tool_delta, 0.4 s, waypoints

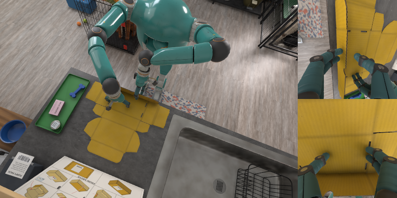R -108 811 319, 3 100 8, -93 0 36, 91, tips 0 -54 145, 12 53 147, -12 55 146. L 2 766 353, -13 93 -35, -34 -37 -86, 31, tips 0 25 145, 12 -19 146, -12 -27 148. Base. Camera 829, 7 92 39, 100 -8 0

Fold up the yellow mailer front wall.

R501499504496498500498t500499501i500505500m500489501 L500478502520500500501t500500500i500496500m500503499 B500500500
